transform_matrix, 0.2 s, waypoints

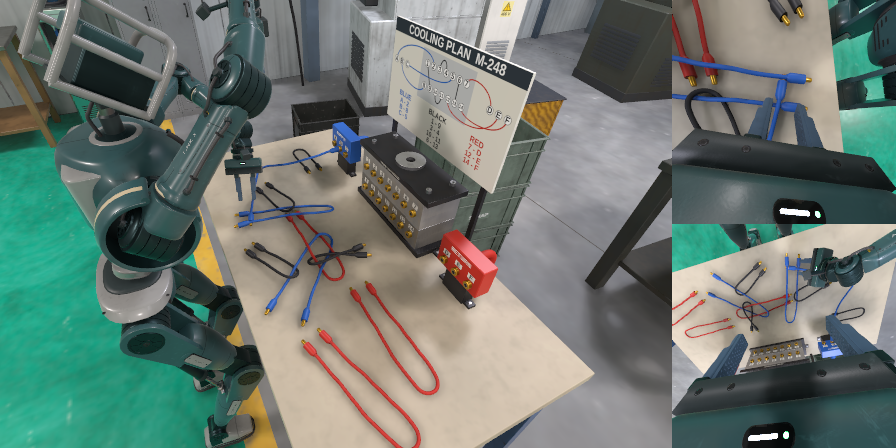R 347 64 486, 0 0 -100, 0 100 0, 110. L 292 153 72, -16 -48 -86, -95 32 0, 31. Base. Camera 140 -829 808, 32 67 -67, 90 -43 1
right matrix: -1.000 0.000 0.000 0.347 0.000 1.000 0.000 0.064 0.000 0.000 -1.000 0.486; gripper: 0.110
left matrix: -0.275 -0.948 -0.158 0.292 -0.819 0.317 -0.478 0.153 0.504 -0.002 -0.864 0.072; gripper: 0.031
base: 0.000 0.000 0.000

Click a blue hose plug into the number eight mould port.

left matrix: -0.278 -0.947 -0.162 0.291 -0.819 0.322 -0.475 0.153 0.501 0.000 -0.865 0.071
